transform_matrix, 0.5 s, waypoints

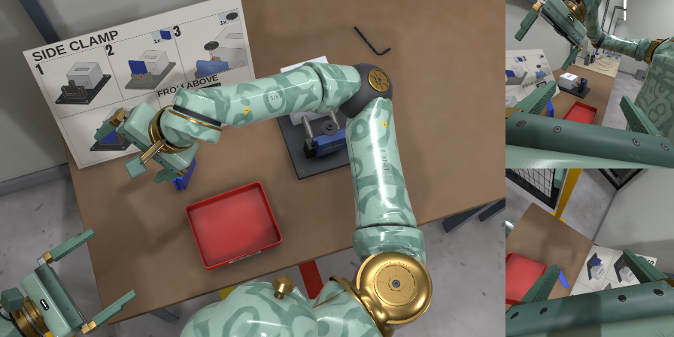R 472 -36 328, 33 49 -81, 76 37 53, 110. L 340 88 305, 6 -100 -7, -100 -6 -3, 110. Base. Camera 86 -24 1273, 26 -17 -95, -55 -84 0
right matrix: -0.557 0.764 0.326 0.472 0.790 0.367 0.492 -0.036 0.256 0.532 -0.807 0.328; gripper: 0.110
left matrix: -0.023 -0.998 0.061 0.340 -0.071 -0.059 -0.996 0.088 0.997 -0.027 -0.069 0.305; gripper: 0.110
base: 0.000 0.000 0.000

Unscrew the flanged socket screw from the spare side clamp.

right matrix: -0.130 0.905 0.404 0.509 0.971 0.035 0.234 -0.096 0.198 0.423 -0.884 0.288
left matrix: -0.023 -0.998 0.061 0.340 -0.071 -0.059 -0.996 0.087 0.997 -0.027 -0.070 0.305
base: 0.000 -0.001 0.000
